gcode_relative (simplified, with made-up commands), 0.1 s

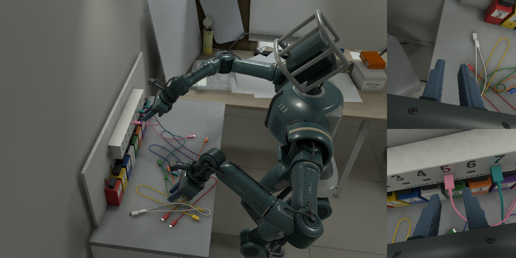R 648 -7 232, 67 3 -74, 5 -100 0, 31. L 462 409 261, 57 0 -82, 0 -100 0, 20. Base. Camera 313 1136 1175, 9 -75 -65, -99 -13 2

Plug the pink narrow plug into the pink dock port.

T1 G91 G1 X-7.1 Y-4.5 Z0.7 A0.1 B-0.1 C4.0 S30.9
